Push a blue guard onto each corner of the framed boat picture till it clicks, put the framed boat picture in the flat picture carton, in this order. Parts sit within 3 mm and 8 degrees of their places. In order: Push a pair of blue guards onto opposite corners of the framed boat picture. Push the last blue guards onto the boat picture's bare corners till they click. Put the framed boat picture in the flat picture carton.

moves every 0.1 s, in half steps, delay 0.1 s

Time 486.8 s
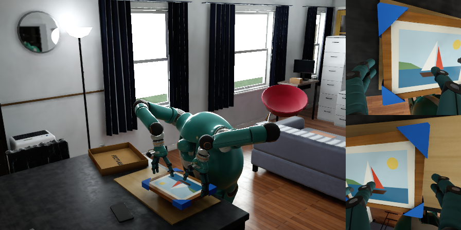C516 R482687639514598485435521573120t500430646i512567647m488568647e447617716 L520687604477597508437479575120t500569645i512432647m488432647e608620605

R509524490 L491524510
R512514487 L490516512
R513506484 L487506516
R511502485 L487502516
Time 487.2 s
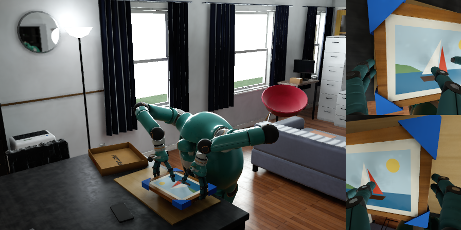C516 R484692637514598485435521573120t500430646i512567647m488568647e448620713 L518692606477597508437479575120t500569645i512432647m488432647e605622603

R512498487 L488498513
R511496489 L489496511i500504501
R509490495i500494502m500494502 L491492510i500507502m500507502
R504484499i500491502m500491502 L491484510i500510503m500510503
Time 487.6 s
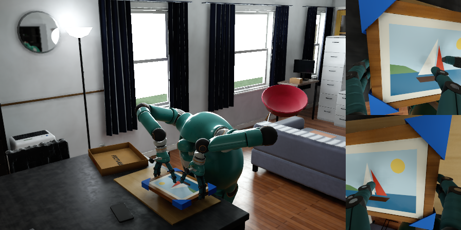C516 R485693635514598486435520573126t500430646i512574645m488574645e450620711 L517692608477597507437480575126t500569645i512425644m488425644e604623601

R497476508i500489503m500489503 L485476516i500512504m500512504
R487472518497500499500i500488503m500488503 L475474524i500514504m500513504
R473472532497502499500i500487504m500487504 L459476539503504501500i500515504m500515504
R462476547499504498500i500485504m500485504 L445478553503506501500i500516505m500516505
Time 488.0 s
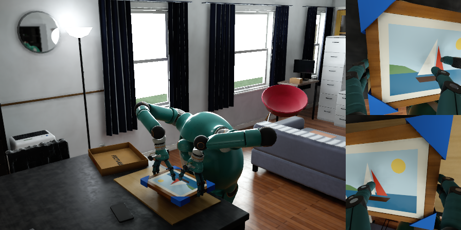C516 R484690636514598485435520573126t500430646i512575644m488575644e448618714 L515689610477597507437480575126t500569645i512425644m488425644e602624600

R450482560499504498500i500484504m500484504 L432484569i500517505m500517505
R442488572499504498500i500483505m500483505e457484578 L423488579501506502500i500518505m500518505
R439492575497504499500i500482505m500482505e458486587 L419492585501508502500i500519505m500519505e368546463
R437492577497504499500i500481505m500481505e461492590 L416494588i500520505m500520505
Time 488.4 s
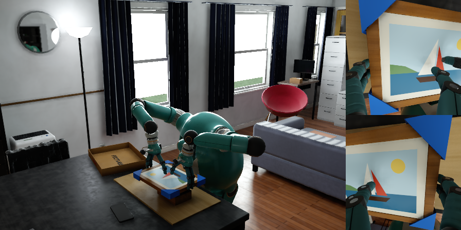C516 R471686650513598485437520575126t500430646i512574644m488574644e439615728 L502685622478597508439480577126t500569645i512426645m488426645e584634590

R436496580499504496500i500480505m500480505e464502591 L415496590503506503500i500521505m500521505
R438494579499504496500i500479505m500479505e472500594 L415496592503508503500i500522505m500522505
R441496580499506498500i500478505m500478505 L418498593i500523505m500523505
R441494580497506499500i500477505m500477505 L418496593501506504500i500523505m500523505
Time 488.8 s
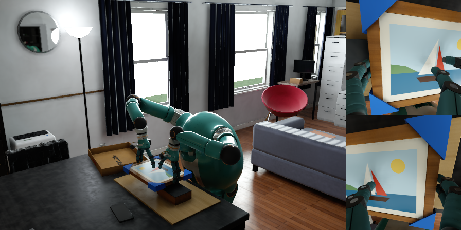C516 R456686668513598485440520578126t500430646i512573645m488573645e431615748 L486685638479597509442480579125t500569645i512427645m488427645e556640587

R440496579497504499500i500476506m500476506 L418496593501508504500i500524505m500524505
R440496579497504499500i500476506m500475506 L419496595503508503500i500524505m500524505
R443496580497504499500i500475506m500475506e502508589 L419494595503508503500i500525505m500525505
R445494579497504499500i500475505m500474505e509506586 L419494597i500526505m500526505e396496565
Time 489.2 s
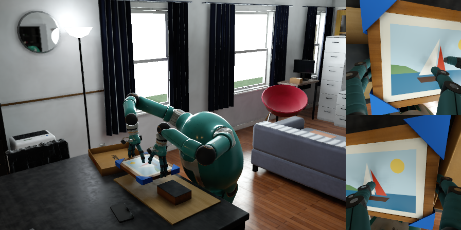C516 R442686684512598484443520580125t500430646i512572645m488572645e428617769 L472685653480598509444481581124t500569645i512428645m488428645e530643595

R446494578497504497500i500475505e512510583 L422496598504506505500
R446492578497504497500i500474505m500474505e517508579 L420492599502508506500i500527505m500527505
R447498580497506499500m500473505 L421496601504508505500
R445496579497506499500i500473504m500473504 L421494601504508505500i500528505m500528505
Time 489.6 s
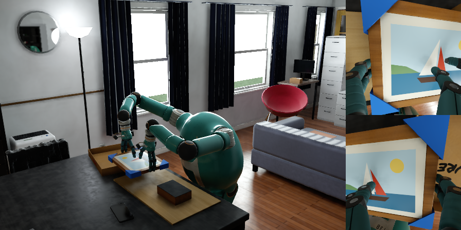C516 R426686705512598484446520582123t500431646i512571646m488571646e431619788 L454685673480598509448482583123t500569645i512429646m488429646e510642608

R447496580497504497500m500472504 L423496602504508505500
R449494579497504497500i500473504m500472504 L424494604504508505500i500528504m500528504
R448494578497504499500i500473504 L425494606504508505500m500528504
R450496577496504500500m500473504 L427496605504508505500i500529504m500529504
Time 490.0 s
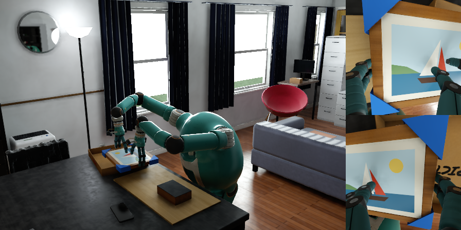C516 R412686725511598484450520584121t500431646i512569646m488569646e435623803 L439685691481598510451482585122t500569645i512430646m488430646e496641627

R452498576495504498500i500473504 L429496604506508504500
R455500573497504497500m500472504 L432496601506508504500
R458502565 L436498597i500528504m500528504
R464500557496502500500i500472504e513502517 L444500590504506505500
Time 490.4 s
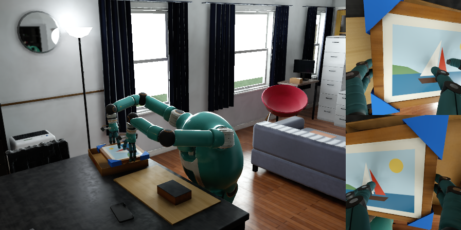C516 R399686744510598483454520586121t500431646i512569646m488569646e440625812 L425686709482598511454482587121t500569645i512432646m488431646e487640649

R471500543496502500500m500472504e511496511 L455500577504506505500m500529504
R480498531 L463500566504506505500
R490498514m500472504 L474498550i500528504
R498498501497500497500i500472504 L485498538506504504500
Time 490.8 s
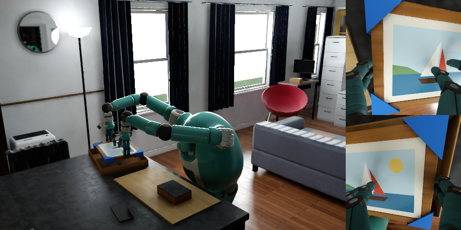C516 R391687758509598483455519587121t500431646i512569646m488569646e443626815 L415687721481598510456482588120t500569645i512432646m488432646e485639670

R503496490m500472504 L491496527
Li500527504
Ri500471504m500471504 Lm500528504
hold
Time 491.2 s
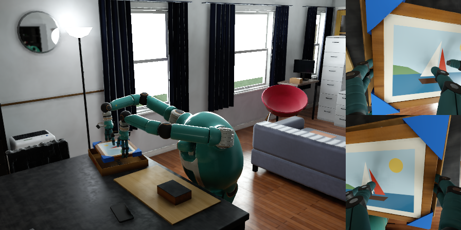C516 R389688761510598484456519588121t500431646i512569646m488568646e443626816 L413687724481598511457481588120t500569645i512433647m488432647e485639675

L499496520
R511500479 L499500520
R511504479 L499506520i500526504
R511514479494496500500 L502516521503502503500
R511524479 L502524521
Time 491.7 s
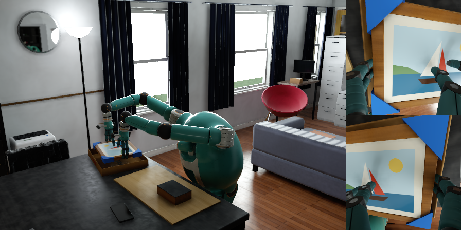C516 R389689761509598483456519588121t500431646i512568646m488568646e443626816 L413688724481598511456482588120t500569645i512433647m488432646e485640674

R511534479 L502532521
R509538479 L499538520506502504500
R509538479i500471504 L499538520
R511536479495498498500 L499534520
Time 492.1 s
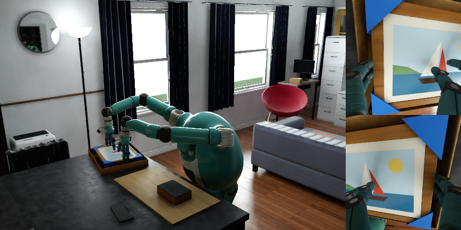C516 R389697761509598483455519587120t500431646i512568646m488568646e442628816 L414696724480597510456482588120t500569645i512432647m488432647e485644672

R511530479 L499530520i500526504
R511524479 L497524520
R509516479 L497516520i500525504
R511510479 L499510520
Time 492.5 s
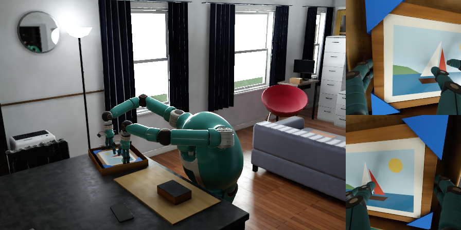C516 R389704761509598483455519587120t500431646i512568647m488568647e441629815 L414703724480597510456482588120t500569645i512433647m488432646e484648672

R511506479 L499504520
L499506520
R510504477
Rm500473504
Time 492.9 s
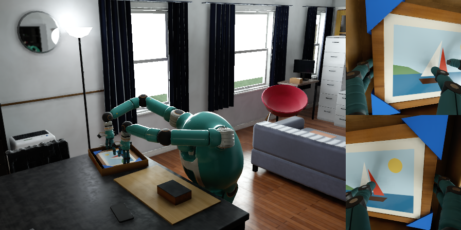C516 R389705761508598483455518587120t500431646i512567647m488567647e441629815 L414704724480597510456482588119t500569645i512433647m488433647e484649672

L497504520i500524504m500527504
Lm500526504
R511502479t500496500i500477506m500477506 Lt500504500i500519506m500522506
Rt500494500i500478507m500479507 Lt500506500i500517506m500521507
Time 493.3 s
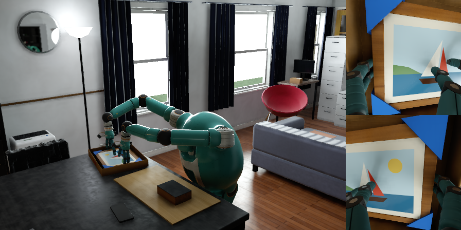C516 R389705761508598484455518587120t500430646i512568647m488567647e441629815 L414704724480598509456483588119t500569645i512433647m488433647e484649673

R510502481i500480507m500481507 L498504518i500515506m500519507
R507504485i500480507m500481507 L499506513i500515505m500519506
R505504490i500480506m500481506 L500506511i500515505m500518506
R503504492i500481505m500482505 L499504509i500513504m500517505
